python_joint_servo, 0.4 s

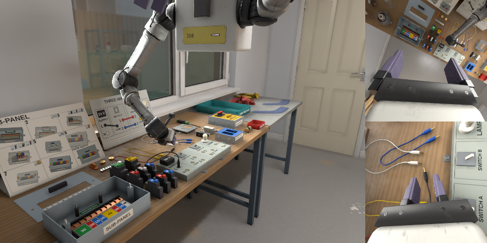R joints 23 32 -88 91 72 -90 54, 122 -162 877, -77 -13 -63, -18 98 1, 32. L joints 104 35 -84 112 -76 72 4, 468 40 1447, 12 -43 -89, -96 -27 0, 94. Torso joints 768. Base. Camera 1057 553 1336, -79 -54 -29, -56 83 0
right.servo_j([0.399, 0.552, -1.538, 1.594, 1.257, -1.576, 0.940])
right.gripper.move(0.032)
left.servo_j([1.812, 0.610, -1.472, 1.953, -1.326, 1.249, 0.073])
left.gripper.move(0.094)
torso.move(0.768)
base.move(0.000, 0.000, 0.000)

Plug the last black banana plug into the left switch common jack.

right.servo_j([0.400, 0.504, -1.550, 1.492, 1.292, -1.612, 0.869])
